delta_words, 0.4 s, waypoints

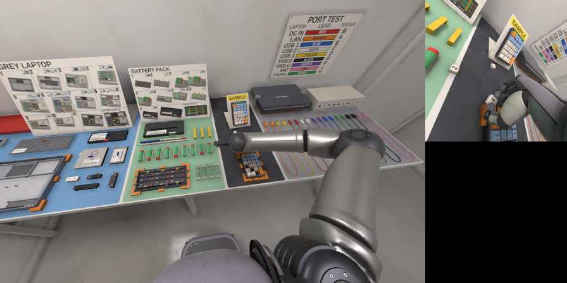R 117 575 402, -1 100 0, 38 0 92, 6, tips 15 24 91, 15 50 92, 6 37 56, -8 34 51. Base. Head -8 52. Camera 621, 0 79 61, 100 0 0

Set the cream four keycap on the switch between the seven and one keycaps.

R right 36 near 68 cw 48 close 6t500503499i501495498m500500500r500501499 B500500500
